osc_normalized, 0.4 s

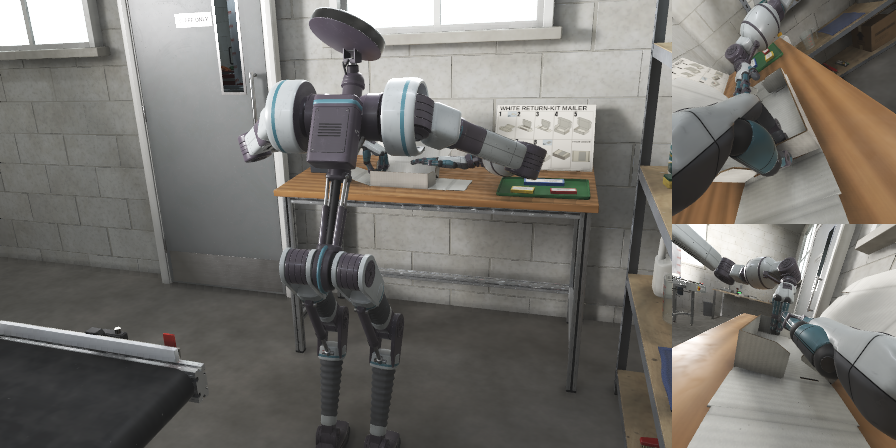R 740 -131 823, -24 53 -81, 25 84 47, 35, tips 72 128 92, 38 178 119, 6 189 126. L 725 113 857, -1 -4 -100, -2 100 -4, 0, tips 21 -48 152, 29 -64 154, 7 -68 155. Base. Camera -1723 -639 1519, 88 34 -33, 34 -94 -5

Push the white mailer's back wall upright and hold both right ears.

[-0.160, 0.014, -0.100, 0.002, 0.051, -0.008, 0.41, 0.000, 0.000, 0.000, 0.000, 0.000, 0.000, 0.000, 0.008, -0.013, 0.000, 0.000, 0.000, 0.000, 0.000, 0.000, 1.00, 0.000, 0.000, 0.000, 0.000, 0.000, 0.000, 0.000, 0.000, 0.000, 0.000, 0.000, 0.000]
